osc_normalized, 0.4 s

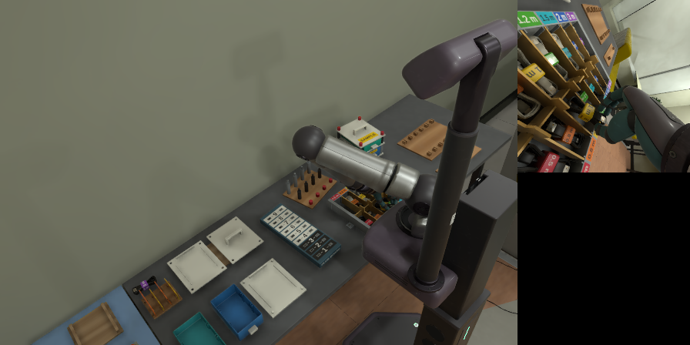R 293 -196 80, -43 -10 -90, 2 -99 10, 23, tips 15 28 124, 24 67 125, 6 66 125, -10 44 56, -22 42 51. Base. Camera -333 789 1298, 62 -41 -66, -63 -77 -12

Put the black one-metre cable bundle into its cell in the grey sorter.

[-0.003, -0.001, -0.075, 0.000, 0.000, 0.000, 0.85, 0.000, 0.000, 0.000, 0.000, 0.000, 0.000, 0.000, 0.000, 0.000, 0.000, 0.000, 0.000, 0.000, 0.000, 0.000, 0.000, 0.000, 0.000]
